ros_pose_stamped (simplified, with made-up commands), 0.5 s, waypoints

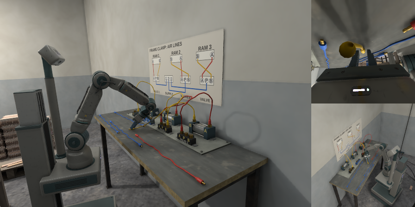R 412 114 27, -51 40 -76, -62 -79 0, 24. Base. Camera 242 -1088 429, 27 94 -20, 96 -29 -4
pose: {position: {x: 0.4120, y: 0.1144, z: 0.0269}, orientation: {x: -0.886, y: 0.306, z: 0.329, w: 0.114}}
gripper: {position: 0.0237}
base: {forward: 0.0000, left: 0.0000, turn_left: 0.000}

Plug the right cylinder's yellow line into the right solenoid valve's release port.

pose: {position: {x: 0.4086, y: 0.1171, z: 0.0135}, orientation: {x: -0.886, y: 0.306, z: 0.329, w: 0.114}}
